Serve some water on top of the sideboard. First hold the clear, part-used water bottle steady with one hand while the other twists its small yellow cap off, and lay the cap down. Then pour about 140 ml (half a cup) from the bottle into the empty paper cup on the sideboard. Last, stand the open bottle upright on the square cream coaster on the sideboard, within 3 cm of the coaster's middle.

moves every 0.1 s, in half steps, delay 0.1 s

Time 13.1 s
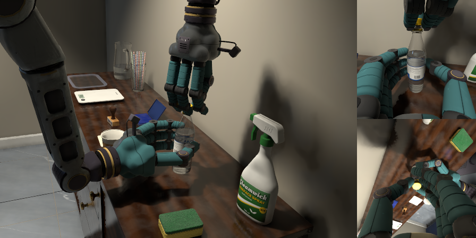C522 R511582470500600500447500415014t500478730i537496729m500520735r463514734e503467360 L507612471581500558558500419050t500540731i537464733m500462734r463462734e420506388

R498492498t500517494i500502501m500484494r500485494 L498496498
R498496498t500512496i500504502m500487495r500487495
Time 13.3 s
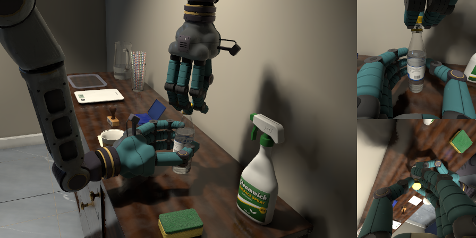C522 R511581469501600500447500415014t500478730i537496729m500520735r463514734e503467360 L507612471581500558558500419050t500540731i537464733m500462734r463462734e420506388

hold
hold
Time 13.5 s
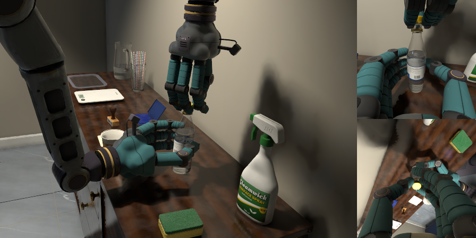C522 R511581469500600500447500415014t500478731i537497729m500520735r463514734e503467360 L507612471581500558558500419050t500540731i537464733m500462734r463462734e420506388

R496496498r500488495
R496490498
